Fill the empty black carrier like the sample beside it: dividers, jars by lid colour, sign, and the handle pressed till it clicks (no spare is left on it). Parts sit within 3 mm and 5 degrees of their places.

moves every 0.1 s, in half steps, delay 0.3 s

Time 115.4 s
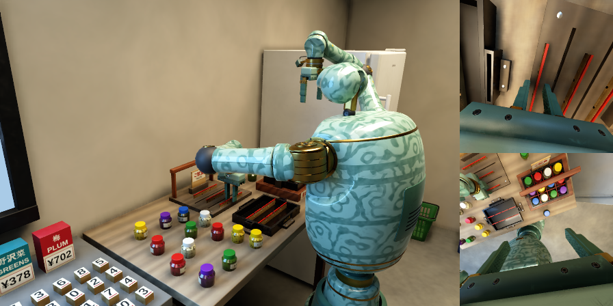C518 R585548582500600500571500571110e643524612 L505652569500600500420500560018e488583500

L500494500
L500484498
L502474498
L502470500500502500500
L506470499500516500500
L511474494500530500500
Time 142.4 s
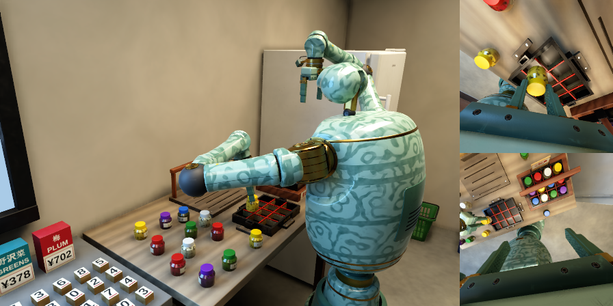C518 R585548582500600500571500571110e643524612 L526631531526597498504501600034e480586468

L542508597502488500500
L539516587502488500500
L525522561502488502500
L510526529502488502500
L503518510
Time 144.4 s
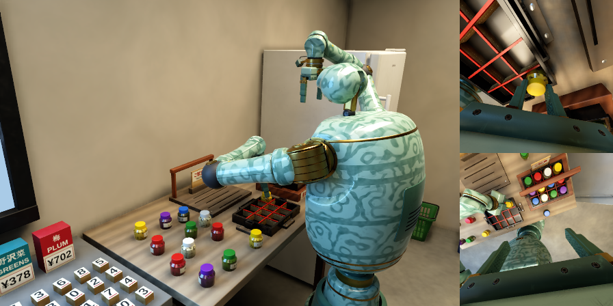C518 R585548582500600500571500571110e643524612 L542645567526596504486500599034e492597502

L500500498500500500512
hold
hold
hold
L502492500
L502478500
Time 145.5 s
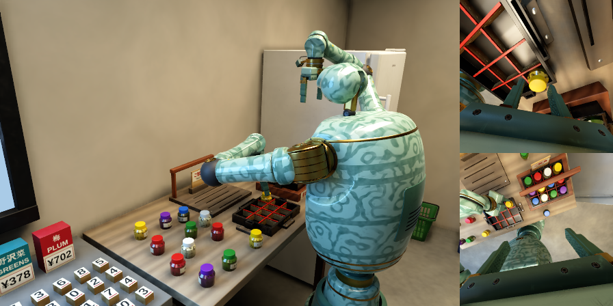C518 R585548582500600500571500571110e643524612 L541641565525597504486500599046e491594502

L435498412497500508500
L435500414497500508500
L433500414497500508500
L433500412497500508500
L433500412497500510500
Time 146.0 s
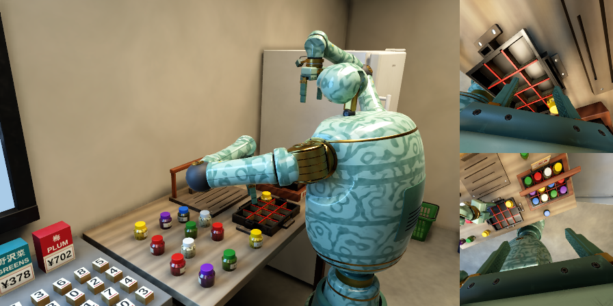C518 R585548582500600500571500571110e643524612 L525640544517598503486499599068e482590482

L435500414497500510500
L433498414497500508500
L436500416497500508500
L438502420497500508500
L451502436497500508500
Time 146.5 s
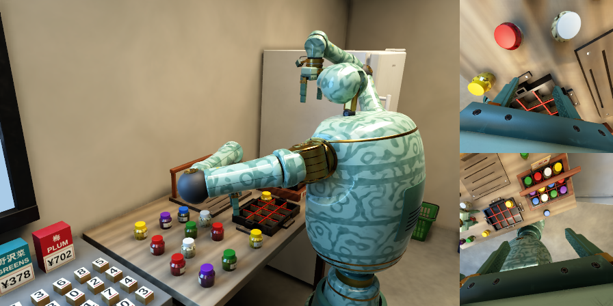C518 R585548582500600500571500571110e643524612 L509640523509600502486499599068e480586454

L466502458497500510500
L481502476
L493500491499500504500
hold
L502500500
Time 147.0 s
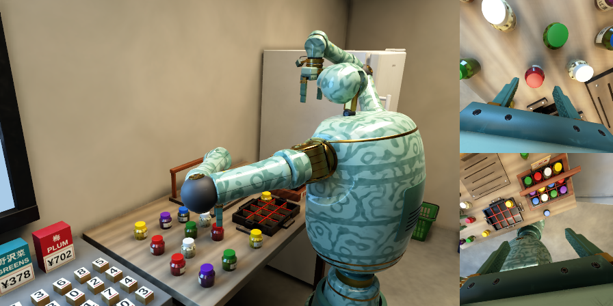C518 R585548582500600500571500571110e643524612 L493641504501600500486500599068e486581433

hold
L502512500
L502532500
L502536500
L502522502
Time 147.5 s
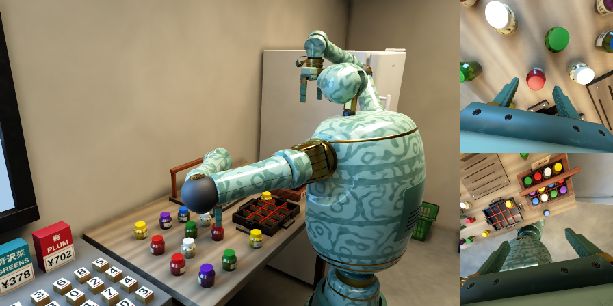C518 R585548582500600500571500571110e643524612 L493641504499600500486500599068e486581432

L502510502500500500460
L500504500
hold
L500500498
L502492500
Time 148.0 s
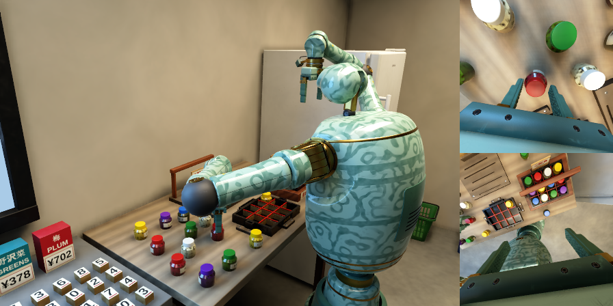C518 R585548582500600500571500571110e643524612 L493647504500600499486500599037e486584433

L502480500500500500492
L507458505
L514436512
L530434528
L551448547
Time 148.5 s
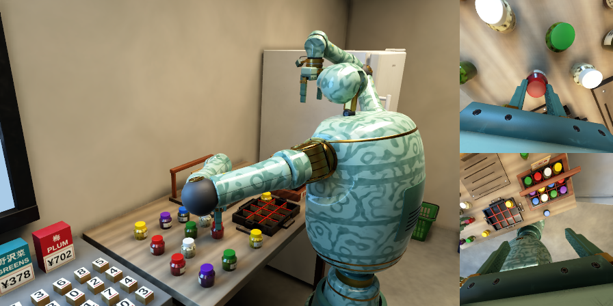C518 R585548582500600500571500571110e643524612 L494644504500600500486500599034e486583433

L567468561
L574486568
L574496568
L576498568
L579498570
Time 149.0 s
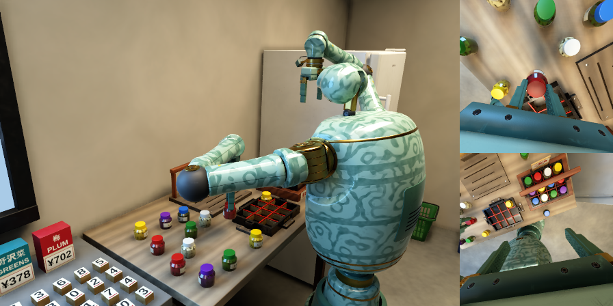C518 R585548582500600500571500571110e643524612 L506631516499600499486501599034e481580446

L577498570
L577500570
L577500570e528504609
L577498570
L579500570
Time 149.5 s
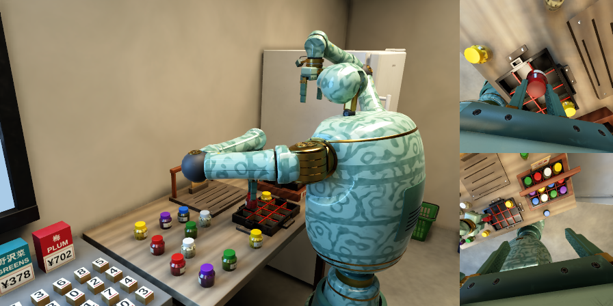C518 R585548582500600500571500571110e643524612 L527631535499600499486501599034e480580477

L574504566
L567512561
L551520547e540524553
L530526528
L512520510
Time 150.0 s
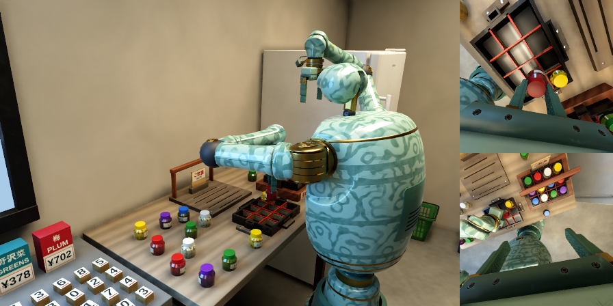C518 R585548582500600500571500571110e643524612 L547632553499600499486501599034e490579506

L502510502
L500500500502500500500
L500498500
hold
L500502500
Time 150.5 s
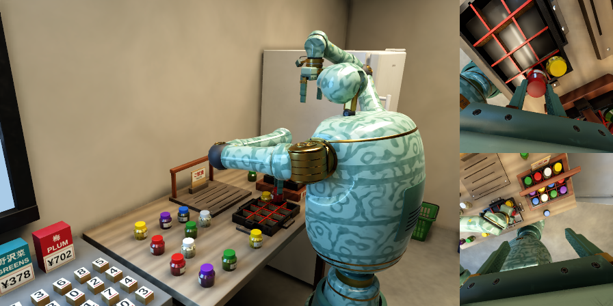C518 R585548582500600500571500571110e643524612 L553637559500600500486500599034e497584514

L502508498
L502514498
L502516500
L500520500
L500526500
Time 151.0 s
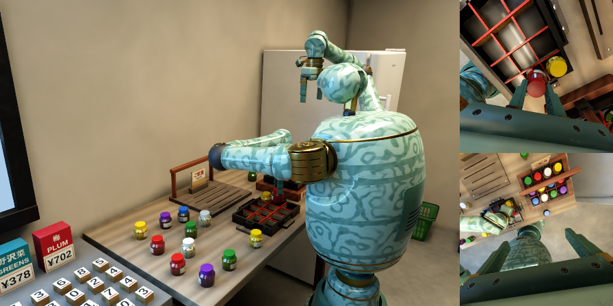C518 R585548582500600500571500571110e643524612 L553638559500600500486500599034e497585514

L500528500
L500522498
L500512498
L500504500
hold
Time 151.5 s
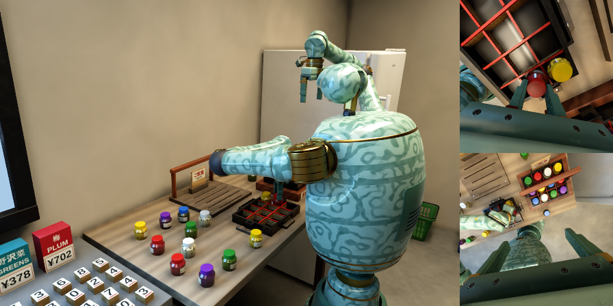C518 R585548582500600500571500571110e643524612 L553645559500600500486500599034e497590513

hold
L502498498500500500512
hold
hold
hold
L500498500
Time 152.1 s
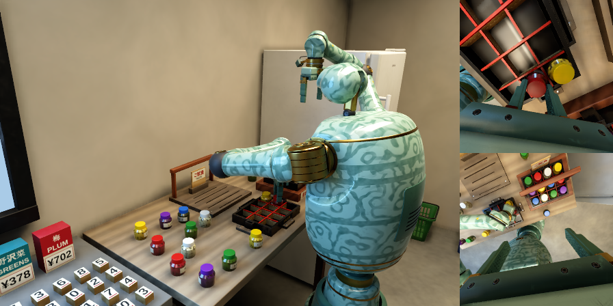C518 R585548582500600500571500571110e643524612 L553646559500600500486500599046e498591513

L500486500
L496472499
L479462493
L457462484500500500522
L430474474e460490443
L407486469
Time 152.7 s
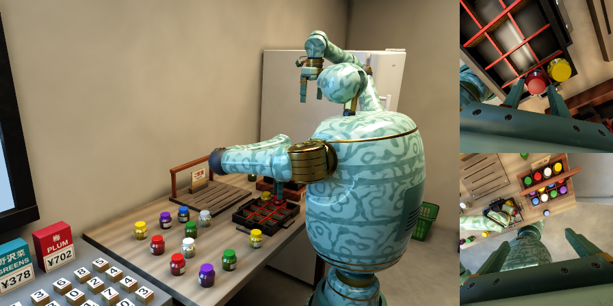C518 R585548582500600500571500571110e643524612 L552642558500600500486500599046e497589513

L398496464
L398500464
L398500464
L400500466
L396498464e485508425
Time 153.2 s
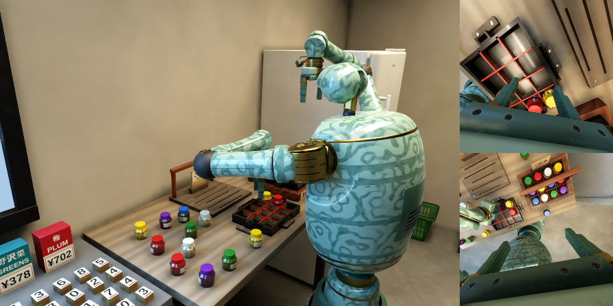C518 R585548582500600500571500571110e643524612 L530637551500600500486500599068e486586496

L396500464
L398500464
L398500466
L398498466
L398498466
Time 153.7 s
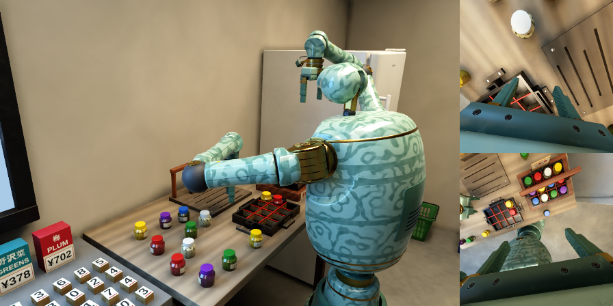C518 R585548582500600500571500571110e643524612 L501637541500600500486500599068e480587474

L398500466
L396500464
L398500464
L398500466
L403504469
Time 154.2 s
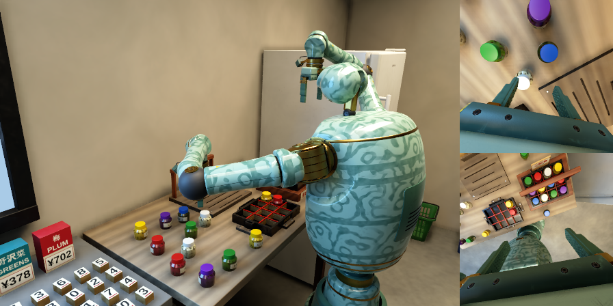C518 R585548582500600500571500571110e643524612 L473637532501600500486500599068e480587461

L413508472
L441514480
L466518491
L488512498
hold
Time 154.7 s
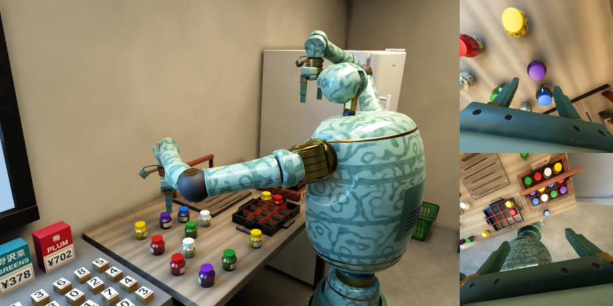C518 R585548582500600500571500571110e643524612 L447639523501600500486500599068e480587458

hold
hold
hold
hold
L500520500
L500538500
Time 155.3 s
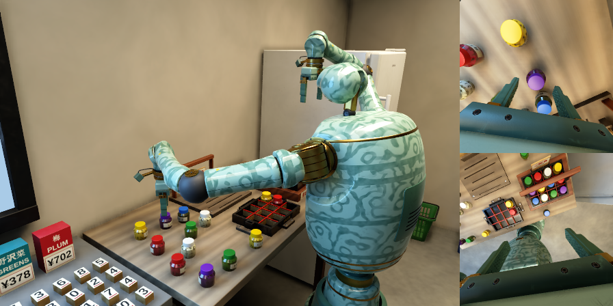C518 R585548582500600500571500571110e643524612 L444641522500600500486500599068e480588459

L502532500
L502516500500500500460
hold
L500502500
L500500500
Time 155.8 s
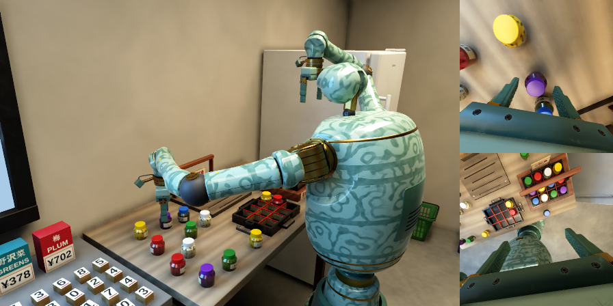C518 R585548582500600500571500571110e643524612 L444647522500600500486500599068e481591460

L500498500
L502484500
L506466499500500500491
L520442497
L538426499
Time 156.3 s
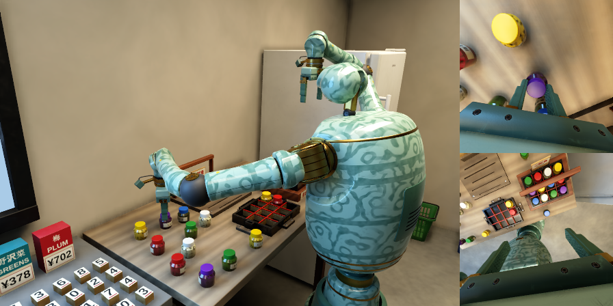C518 R585548582500600500571500571110e643524612 L444647522500600500486500599035e481591460

L566440497
L594462497
L609482497
L613494496
L613500496
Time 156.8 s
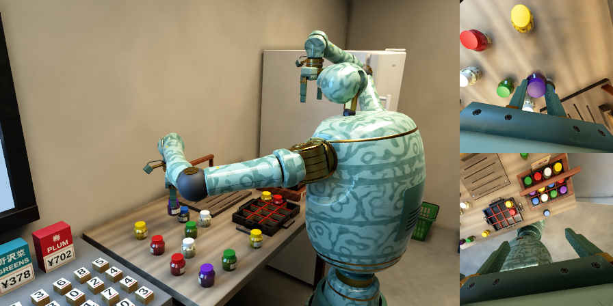C518 R585548582500600500571500571110e643524612 L455633522499600500486500599035e480585455

L615500498
L617500498
L615500498
L614500506
L613500514
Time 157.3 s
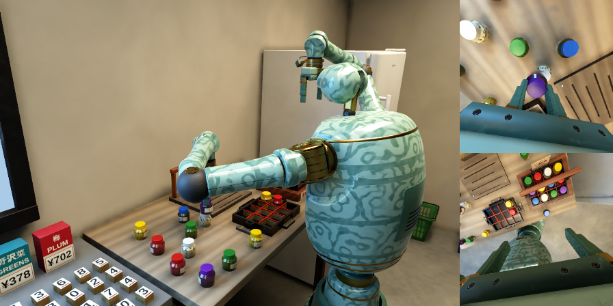C518 R585548582500600500571500571110e643524612 L485631521499600500486500599035e481583449

L609498527
L608498537
L605500546
L600500549
L600498553
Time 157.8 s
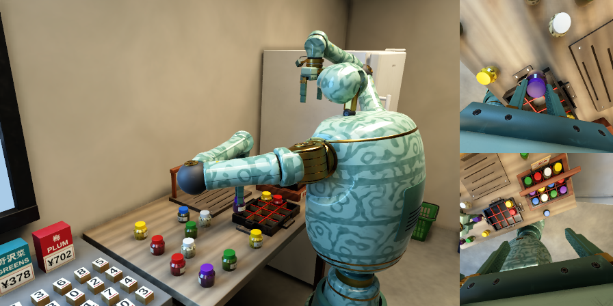C518 R585548582500600500571500571110e643524612 L515631526499600500486500599035e479582461

L600498553
L600498553e544498615
L598500553e554502608
L594508551e560506599
L583516545e560512580
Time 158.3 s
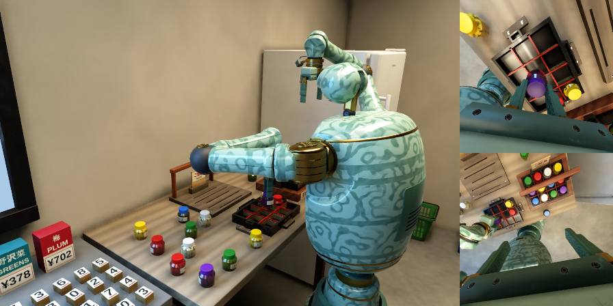C518 R585548582500600500571500571110e643524612 L543631539499600499486501599035e484580493

L558522528
L531524516
L511516507
hold
hold
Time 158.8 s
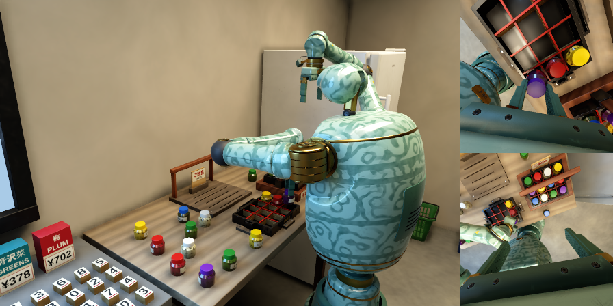C518 R585548582500600500571500571110e643524612 L563635550500600499486501599035e499582517

hold
L500504498
L500510498
L500516500
L500520500
L500524498
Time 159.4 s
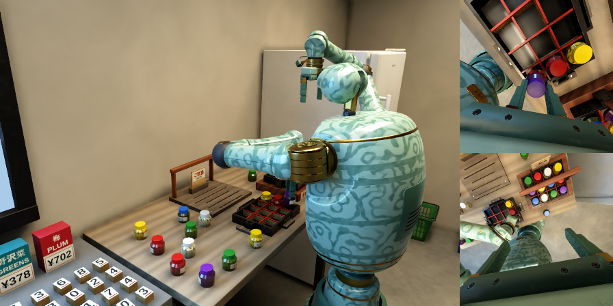C518 R585548582500600500571500571110e643524612 L564637551500600500486500599035e500584517

L500526498
L502524500
L500518500
L500510500
hold
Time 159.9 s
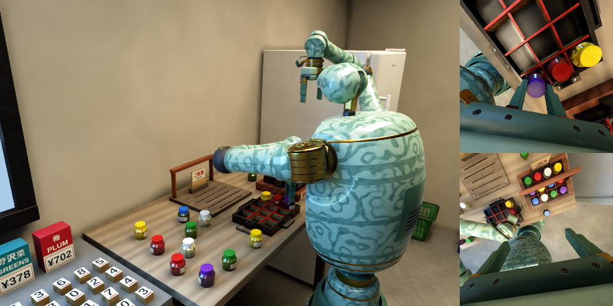C518 R585548582500600500571500571110e643524612 L564643550500600499486501599035e500589516

hold
hold
L500500500500500502511
hold
hold
hold
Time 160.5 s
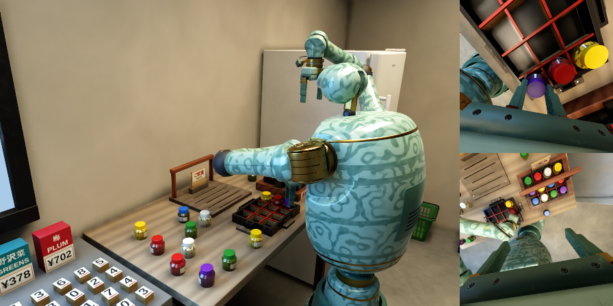C518 R585548582500600500571500571110e643524612 L564646551500600500486500599035e500591516

L502492498
L502478498e498490500
L489466495
L470462490
L445468483500500498522
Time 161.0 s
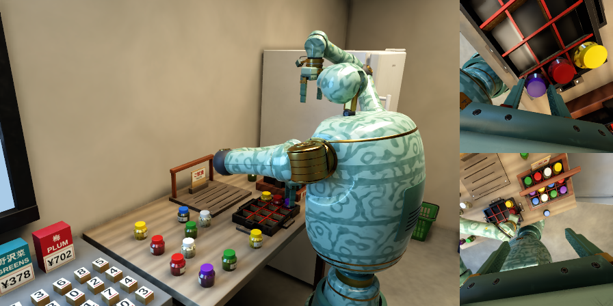C518 R585548582500600500571500571110e643524612 L564645551499600500486500599046e501590516

L420482477
L405492471500500500500
L401496470e451506408
L401498470e461510407
L403500469e469508407
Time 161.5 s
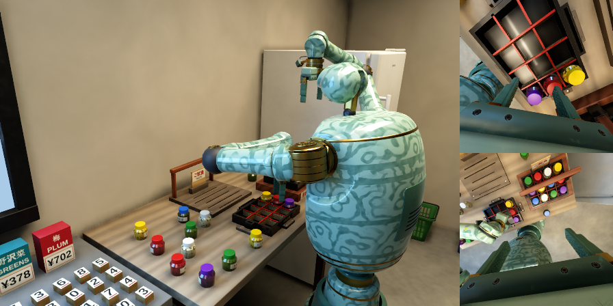C518 R585548582500600500571500571110e643524612 L549637547500600500486500599068e492585507

L403500469
L401500470
L399500470
L399500470
L401500470
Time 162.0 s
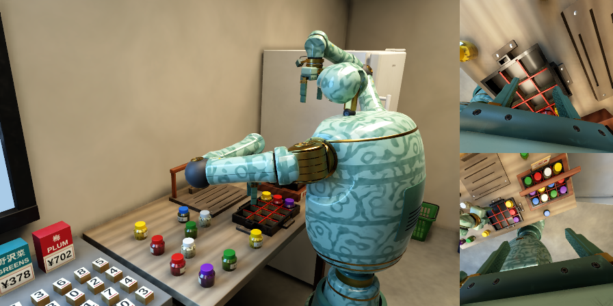C518 R585548582500600500571500571110e643524612 L522637538501600500486500599068e481587481

L401500472
L403502471
L411506472
L430512478
L456518488
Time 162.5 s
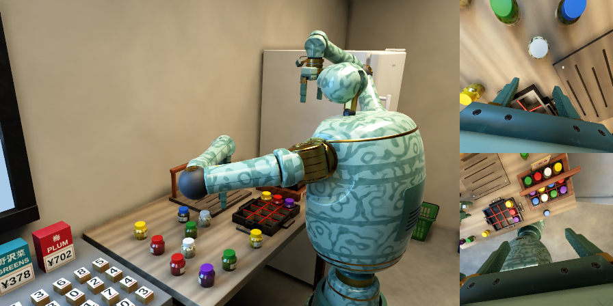C518 R585548582500600500571500571110e643524612 L494637530501600500486500599068e480586461

L479516495
hold
hold
hold
hold
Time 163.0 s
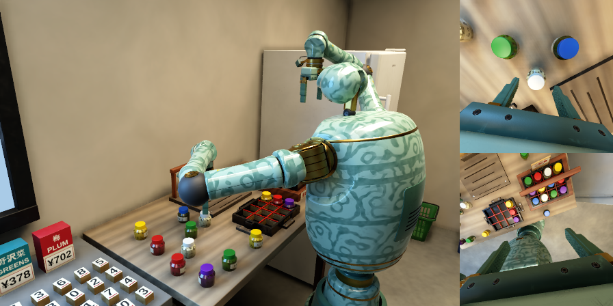C518 R585548582500600500571500571110e643524612 L481641526500600500486500599068e481588454

L502520500
L502538500
L500532500
L500516500500500500461
L502506500
L502502500
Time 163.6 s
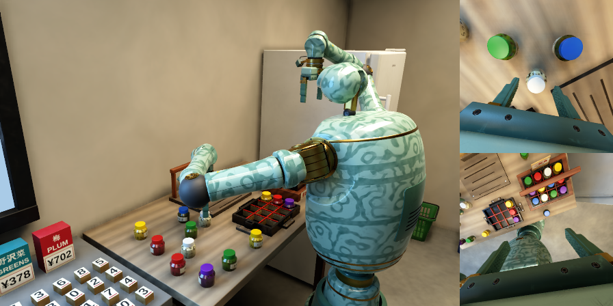C518 R585548582500600500571500571110e643524612 L481645526500600500486500599068e481590454

hold
L500498500
L502486500500500500492
L504468501
L515444508
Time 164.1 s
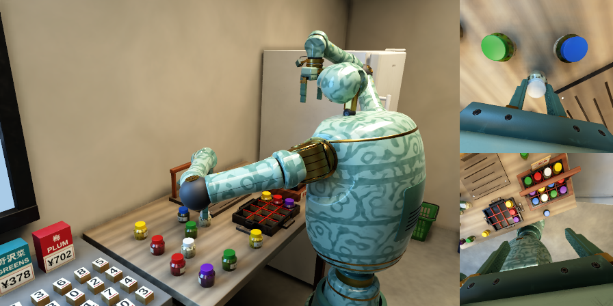C518 R585548582500600500571500571110e643524612 L481648526500600500486500599035e481591454

L529430516
L553440529
L576460540
L588480548
L592494550
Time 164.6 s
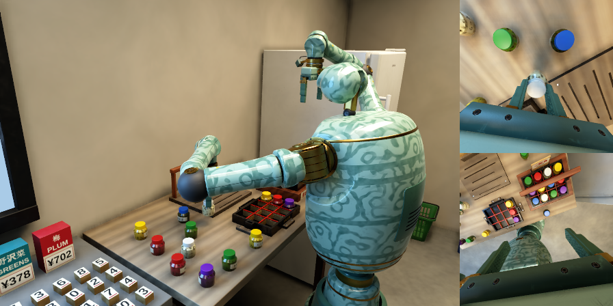C518 R585548582500600500571500571110e643524612 L485635529500600500486500599034e480586456

L594498551
L592498552e512504583
L594500551
L594502551
L586508549
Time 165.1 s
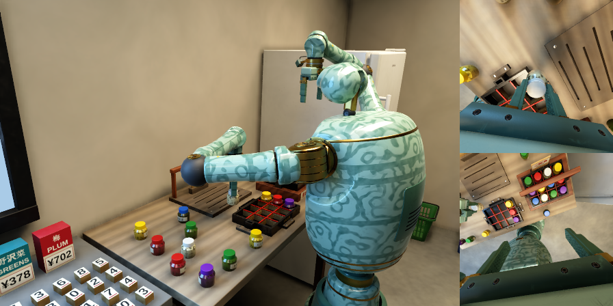C518 R585548582500600500571500571110e643524612 L509631542500600499486501599034e480582474

L574516540
L552522527
L524522513
L508514503
hold
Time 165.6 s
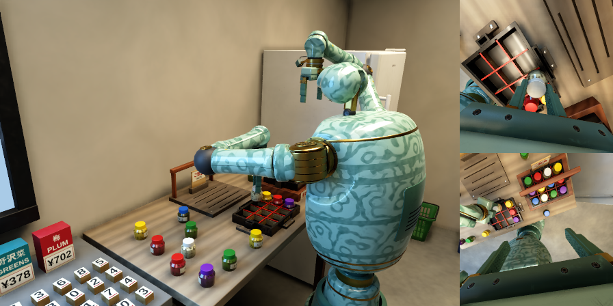C518 R585548582500600500571500571110e643524612 L532634555500600499486501599034e486583498

hold
hold
L500504500
L500512500
L500516498
L500518498
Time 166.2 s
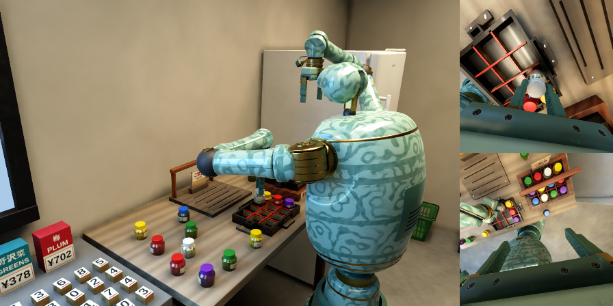C518 R585548582500600500571500571110e643524612 L534637556500600500486500599034e488585500

L500524500
L500528500
L500524500e503528495
L500518500
L502510498
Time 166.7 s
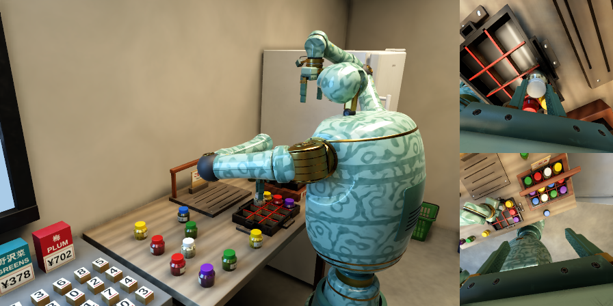C518 R585548582500600500571500571110e643524612 L534643556500600499486501599034e489589500

L502502498
hold
hold
L500500500500500500512
hold
hold
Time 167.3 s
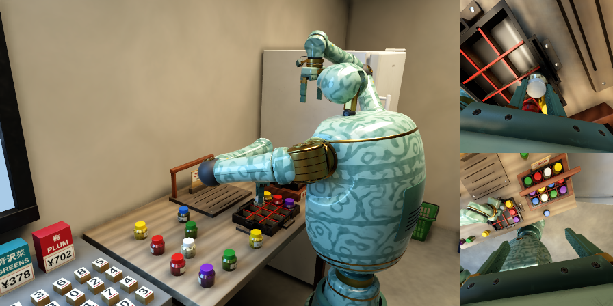C518 R585548582500600500571500571110e643524612 L534646556500600500486500599034e489593499

hold
L500496500
L500484500
L499474496
L487472480502500498500
L472476460501500496522
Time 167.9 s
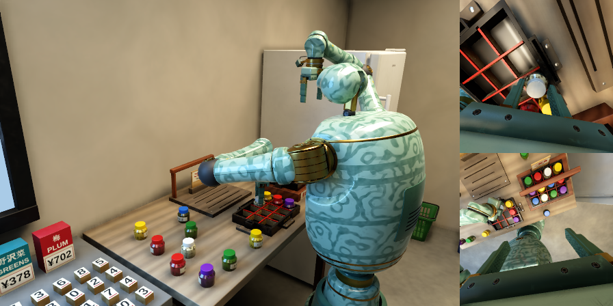C518 R585548582500600500571500571110e643524612 L534646556500600500486500599046e489593499

L457486435501500492500
L445494423501500492500
L440498418501500494500
L437500414499500494500
L437500412499500494500
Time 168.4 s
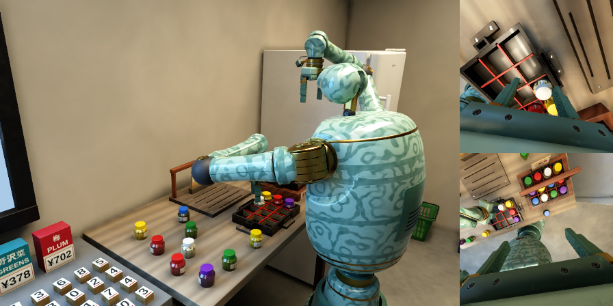C518 R585548582500600500571500571110e643524612 L528640548503600501486500599068e484589489

L441498413499500492500
L449500408499500492500
L458500403501500494500
L472498399501500494500
L483498395499500494500
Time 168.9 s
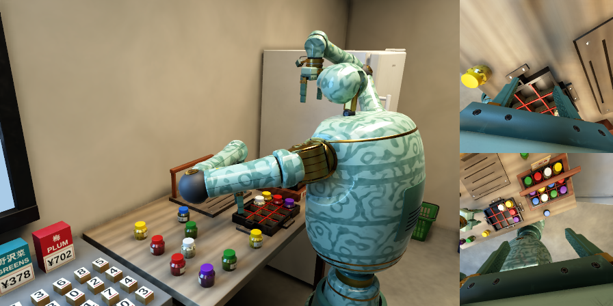C518 R585548582500600500571500571110e643524612 L511640525510599502486500599068e480588456

L491500396499500494500
L497500393499500492500
L501500393499500492500
L503500395501500494500
L502500399501500494500
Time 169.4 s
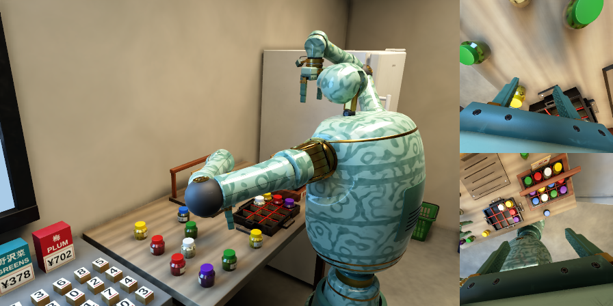C518 R585548582500600500571500571110e643524612 L504640497516599503486499599068e491579423

L501500409499500492500
L501502433499500492500
L502502457499502494500
L501502480
L499500494500500498500
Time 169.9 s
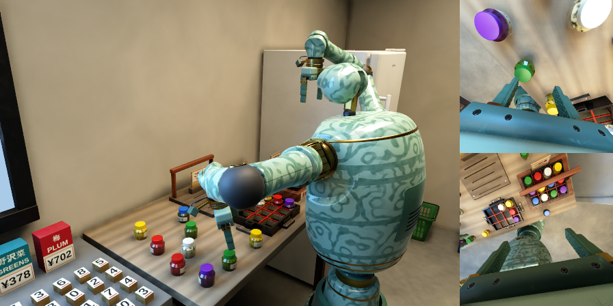C518 R585547582500600500571500571110e643524612 L504640469523597504486500599068e511562402

hold
hold
L500520502
L498538502500500502500
L498532502
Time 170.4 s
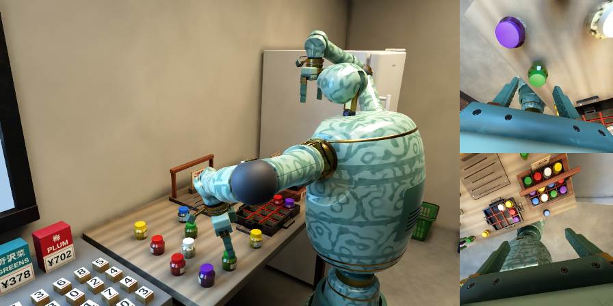C518 R585548582500600500571500571110e643524612 L504640463526596504486500599068e516559399

L500514500500500500460
L500506500
hold
hold
L502498500
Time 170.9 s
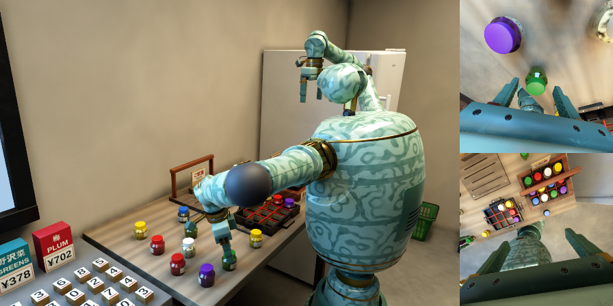C518 R585548582500600500571500571110e643524612 L504646464526597504486500599068e513561401

L502484500
L502468502
L504446514
L508430531500500500492
L516440558
